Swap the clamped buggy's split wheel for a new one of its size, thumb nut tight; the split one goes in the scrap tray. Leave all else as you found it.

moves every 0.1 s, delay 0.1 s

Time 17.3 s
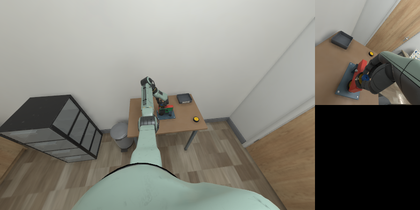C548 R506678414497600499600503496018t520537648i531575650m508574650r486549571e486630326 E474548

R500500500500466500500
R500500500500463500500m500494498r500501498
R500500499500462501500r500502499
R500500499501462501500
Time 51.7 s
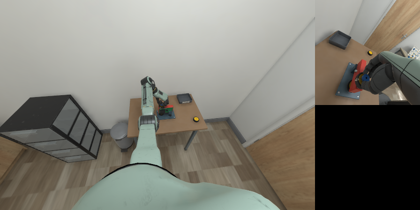C548 R506678414497600501599503488020t519536649i531575650m508575650r487548577e486627328 E474548

R501499500500476500500
R501499500500470500500r500500497
R501500500500466500500r500501497
R501500500501463500500
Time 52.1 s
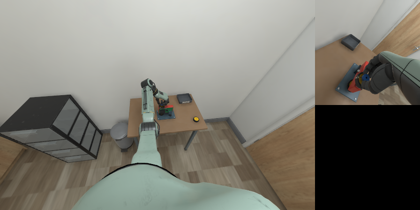C547 R506678414497600499598503519019t519537649i531575650m508575649r487548573e487637321 E474548

R501500500501462501500r500501497
R500500500500462501500
R500500500500462500500r500501497
R500500500501462500500
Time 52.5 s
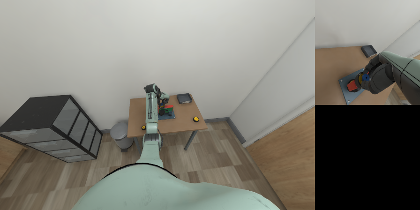C547 R506678413498600497573503569019t520537649i531575650m508575649r486550570e492648310 E474548

R500500500501462501500
R500500500500463501500r500502499
R500500500500463501500
R500500500500463501500
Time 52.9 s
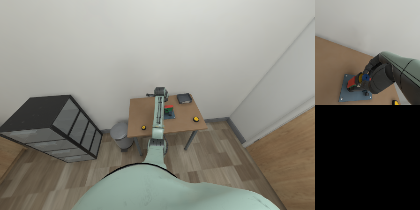C547 R507678413500600497524503597019t520537649i531575650m508575649r486551568e498651305 E474548

R500500500500463502500
R500500499500463502500
R500500499500462501500
R500499499499462501500
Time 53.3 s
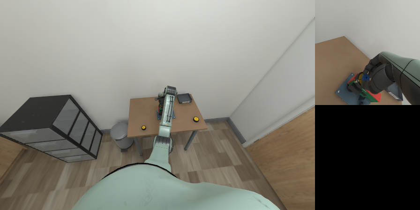C548 R507678413502600498468503595019t520537648i531576650m508575649r486552567e506648308 E474548

R500499499499463501500
R500499499500465501500
R500499499500467501500
R500499499499469501500
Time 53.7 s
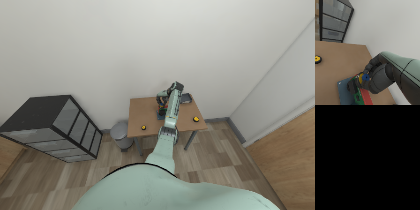C548 R507678413503600499427503568019t520538648i531576650m508575649r486552567e512638317 E474548

R500499499499475501500
R500499498499482501500
R500498498499485500500
R500499499499486500500
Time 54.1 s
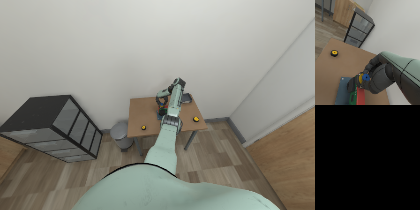C548 R507678414502600500405502532019t520538648i531576650m508575649r486552567e515625327 E474548

R500499499500486500500
R500499499500486500500
R500499498499488500500t501509498i499495499m500495499
Rt500502500i500499500m500499500
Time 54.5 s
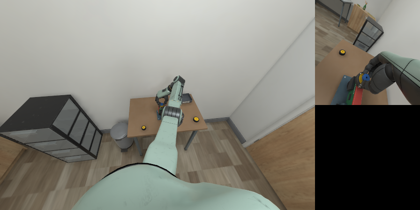C548 R507678414502600500400502508019t519538648i531576650m508576650r486552567e516613333 E474548

Rt500499500i500501500m500501500
R500499498500501500500
R500499499500504500500t500499500i500501500
R500500500500510499500i500501500m500501500
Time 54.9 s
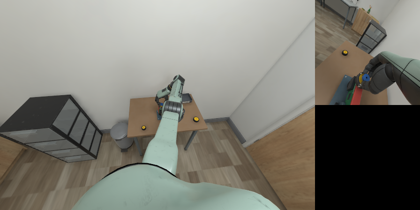C548 R507677414502600500400502503022t519536649i531577650m509578650r486552567e517609335 E474548

R500500500500514499500t500496500i500504500m500504499
R500501499500516500500t500495500i500504500m500505499r500498505
R500500499500516500500r500499506
R500500499500516500500m500501500r500499506
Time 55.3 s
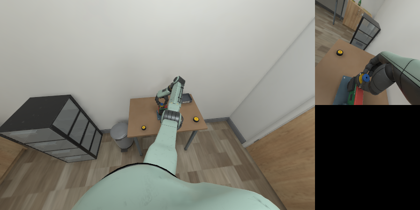C548 R507677414503600500402503519027t519534649i531579650m509580650r486552567e516621329 E474548

R499500500500516501500r500499506
R499501500500521500500r500498505
R500501500500528500500r500498505
R500501499500532500500
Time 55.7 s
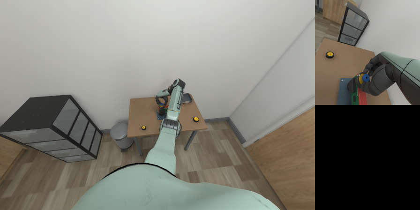C548 R507677414502600499412503548032t519531649i531582650m509582649r487550577e514632322 E474548

R499500499500534500500
R499500500500535500500
R499501500500536499500
R499501500500537499500
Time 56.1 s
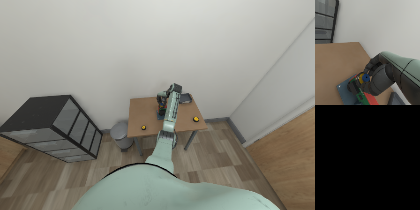C547 R507677413501600498448503585032t519531649i531582650m509582649r487548579e509645312 E474548

R499500500500537499500
R499500500500537499500
R499501500500537499500
R499501501500537499500
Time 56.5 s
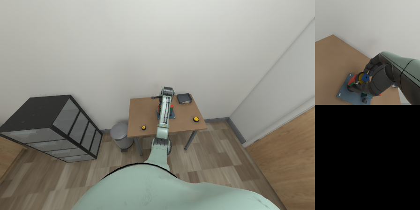C547 R507677413499600497503503600032t519531649i531582650m509582649r487548579e502651305 E474548

R499500501499537499500
R499500500499537499500
R499500500499537499500
R499500501499537499500t501504500i500496500m500498501
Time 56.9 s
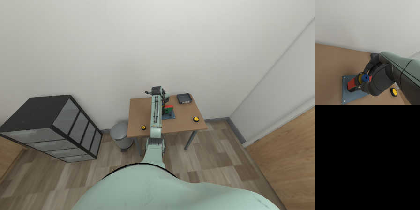C547 R507677413497600498556503583032t519531649i531582650m509582649r487548579e494650307 E474548

R499500501499538499500t501506500i500494500m500494501
R499500500499538499500i500494500m500491500
R499500500499526499500t500505500i500494500m500494500
R499499500499510499500t500501499i499498499m500499499
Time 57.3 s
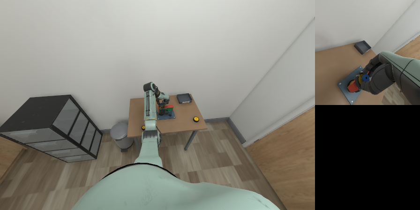C547 R507678413497600500592503538023t520535649i531577650m509577650r487548579e488642315 E474548

Rt501507498i499496499m499499499r500500499
Rt502512496i498494497m499495497r500500496
R500500500t502511497i499494498m499496498
Rt501509498i499493498m500496499r500500496
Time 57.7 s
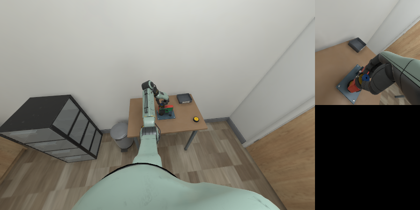C548 R506678413497600500595503530019t519537648i531576650m508575649r487548578e487640317 E474548

R500499500500494500500r500500497
R500499500500478500500r500500497
R500500500500465500500t501510498r500501497
R500500499500462500500t501511497i499493498r500501497
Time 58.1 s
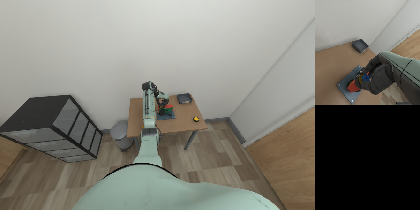C548 R506678413498600499590503544018t519537648i531575650m508574649r487548573e489643315 E474548

R500500499500462501500t501513496m500496498r500501497
R500500500500462501500t501513496i498491497m500495498r500501497
R501500500501462501500
R501499499501463501500r500501498
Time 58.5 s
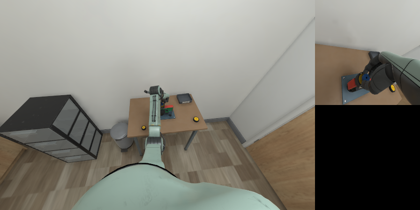C548 R506678413499600497550503586018t520538648i531575650m508574649r487550570e495650307 E474548

R500499499500463501500t500513496r500502499
R500500500500463501500
R500499499500464501500
R501499499500464501500
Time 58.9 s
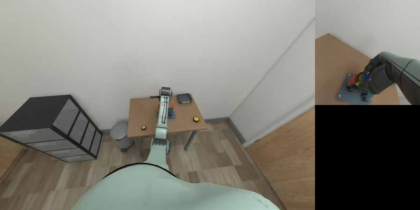C548 R507678413501600497496503600018t520538648i531575650m508573649r486552568e502651306 E474548

R501499500500462501500
R500499499499462501500
R500499499499463501500
R501499499499465501500
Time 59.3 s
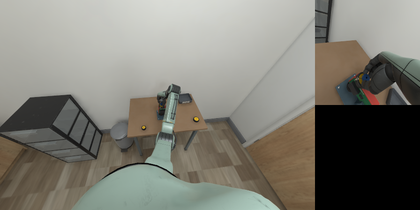C548 R507678414503600498443503582018t520538648i531575650m508574649r486552568e509644312 E474548

R501498499499466501500
R500498499499470501500
R501498499499477501500
R501498499499481501500
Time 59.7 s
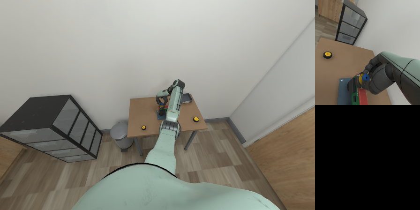C548 R507678414503600499410503543018t520538648i531575650m508574649r486552568e514631323 E474548

R500498499500483500500
R500498499500483500500
R501499499499483500500
R500498499499490500500
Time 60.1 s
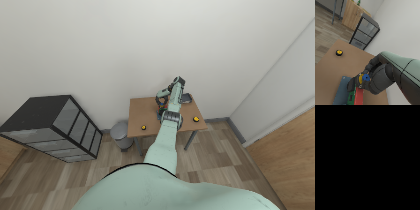C547 R507677414502600500401502517018t519538648i531575650m508574649r486552568e516618331 E474548

R500496499
R500495499
R500494499500500500500
R500494499
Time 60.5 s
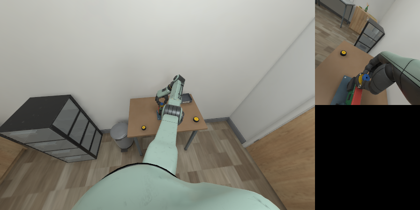C548 R507676414502600500400502508018t519538648i531575650m508574649r486552568e516613333 E474548

R500494500
R500496501
hold
hold
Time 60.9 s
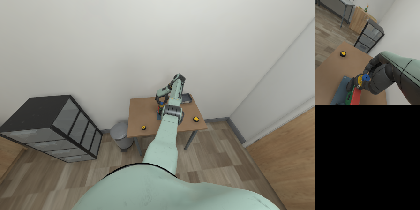C548 R507674414502600500400502508018t519538648i531575650m508574649r486552568e516613333 E474548

R501492496
R501487491500501500500
R502492483500503500500
R503499477500503500500
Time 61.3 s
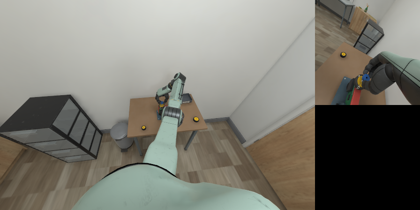C548 R507671412502600500400502508018t519538648i531575650m508574649r486552568e516617331 E474548

R503503474499504500500
R504511469499506500500
R504521465499507500500
R504530465499508500500
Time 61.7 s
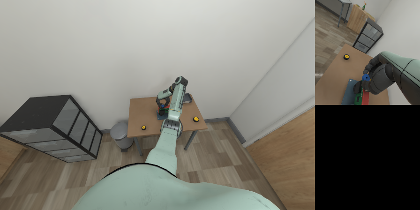C548 R509672401503600500401503515018t519538648i531575650m508574649r486552568e516633321 E474548

R504537469499509500500
R503543476499510500500
R502546482499509500500
R501547487500508500500
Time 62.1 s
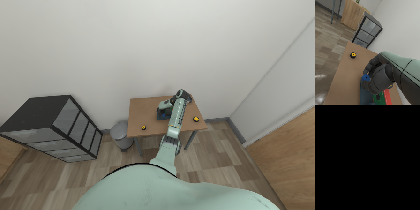C547 R511688387503600499404503529018t519538648i531575650m508574649r486552568e514649305 E474548

R501547491500508500500
R501541495500506500500
R500533498500504500500
R500524500
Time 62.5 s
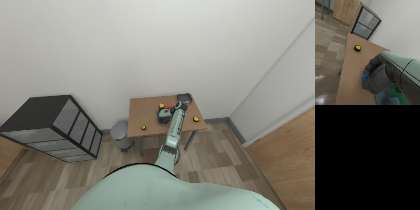C547 R511706383502600498408503539018t519538648i531575650m508574649r486552568e512656296 E474548

R500515500t501511497m500495498
R500507500t500505499i499496499m500498499
R500503499t500499500i500501500m500501500
hold
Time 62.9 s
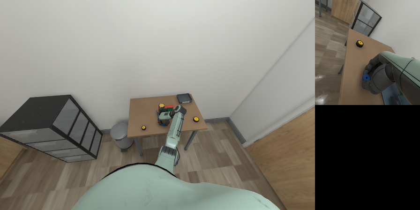C548 R512715383502600498409503541018t519538648i531575650m508574649r486552568e512656295 E474548

Ri500501500m500501500
Rt500499500i500501500m500501500
Rt500498500i500502500m500502500
Rt500494500i500506500m500507500r500499502
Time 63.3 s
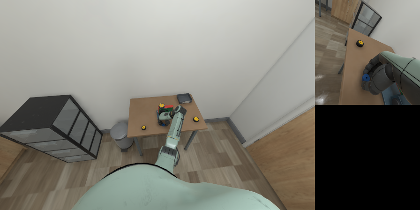C547 R512715383502600498409503541022t519536648i531577650m508576649r486552568e512656295 E474548

Rt501493500i500506500m500508500r500498506
Rt501495500m500506500r500499506
Rr500499507
Rr500499506
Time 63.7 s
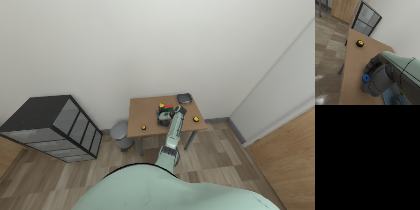C547 R512715383502600498409503541035t519529648i531583650m508583649r487550573e512656295 E474548

Rr500498505
R500499500
R500498500t500500501
R500495500
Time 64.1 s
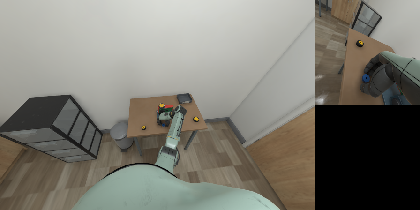C547 R512715383502600498409503541036t519529648i531584650m508584649r487549579e512656295 E474548

R500491500
R499486500
R500482500
R500482500
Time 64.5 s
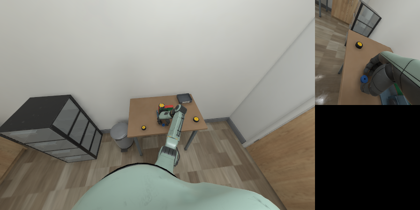C547 R511711383502600499409503541036t519529649i531584650m508584649r487548579e512656295 E474548

R500483500
R500489500500500500500
R500496500
hold
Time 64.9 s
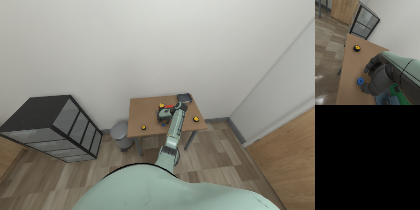C547 R512705383503600499409503541036t519529649i531584650m508584649r487548579e512656295 E474548

hold
Rt500499500
Rt500493501i499508502m500493496
Rt500480502i496523503m499476480
Rt500467500i494533500m499470460
Rt500466497i490531496m500478449
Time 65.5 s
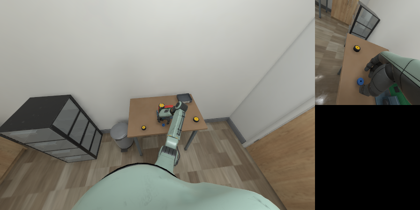C547 R512704383502600499409503541048t519516651i529600653m507567637r487548579e512656295 E474548

Rm501491466
Ri495509497m501500482
Rm501500494
Rm500500496
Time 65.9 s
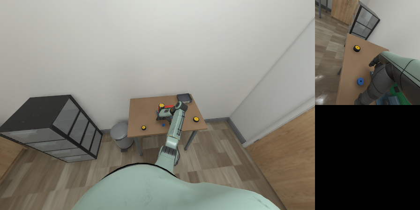C547 R512704383502600499409503541081t519488647i520625648m508552593r487548579e512656295 E474548

Rt500499500m500500498
R500495500t500508502i499491502
R500486500501500500500t500512502i499487502
R499475501503500499500t500515501i500486501
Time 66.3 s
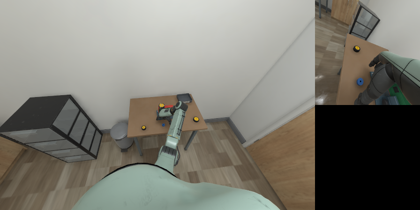C548 R511704383502600499409503541081t519488648i520623649m508552590r487548579e512656296 E474548

R499465503505499499500t500511500i500488500
R498459506507498499500t500509500i500490500
R498457511508498498500t500503500i500496500
R497458517509497497500t500504500i500496500
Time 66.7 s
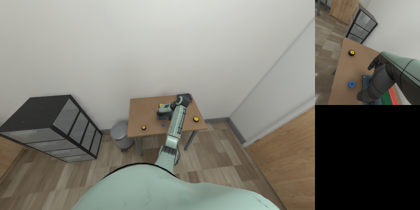C547 R511687385504600508408501539054t519506649i519604650m508552590r487548579e512656296 E474548

R496461523509497498500
R495467529509497498500
R494474536510498498500t500500499i500498500
R494484538509498498500t500505500i501493500m500500498r500500499
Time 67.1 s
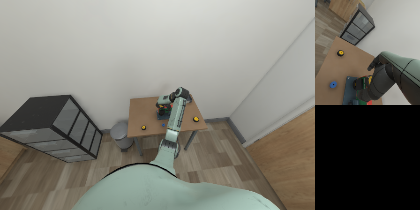C547 R509672395507598521407499536050t519508649i519602650m508552590r487548579e513651303 E474548

R494494537507498498500t500501500i500501500m501500500r500500501
R496503529505499499500t500501500i500502500m500500501
R497510517m500500501r500500501
R499511507502500500500
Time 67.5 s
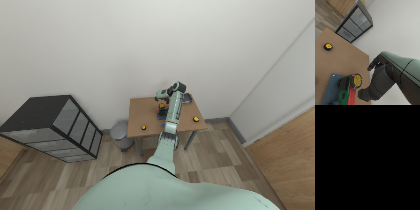C548 R507669412508595531406498533048t519510649i519601650m508552590r487548580e512644311 E474548

R500506502
hold
hold
R499500499
